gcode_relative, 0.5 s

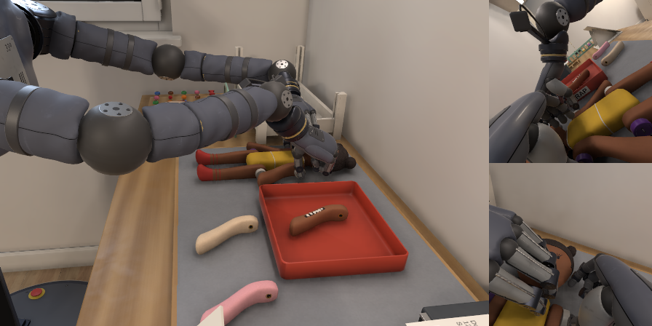R 718 33 809, 0 32 -95, 100 0 0, 23, tips 0 21 122, 15 74 125, 6 43 74, -10 40 66, -22 40 59. L 680 100 826, 9 -43 -90, -13 89 -44, 67, tips 15 0 124, 21 -82 126, 4 -82 125, -13 -82 121, -27 -85 109. Base. Camera 551 -733 1217, 2 89 -46, 100 -1 2

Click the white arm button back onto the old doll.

T1 G91 G1 X3.5 Y-25.2 Z-0.1 A0.0 B0.0 C0.0 S24.8
T1 M100 (thumb) 12.8 0.2 -0.3
T2 G91 G1 X-3.1 Y23.1 Z-0.3 A0.0 B0.0 C0.0 S40.5
T2 M100 (thumb) 0.2 -10.4 -1.3
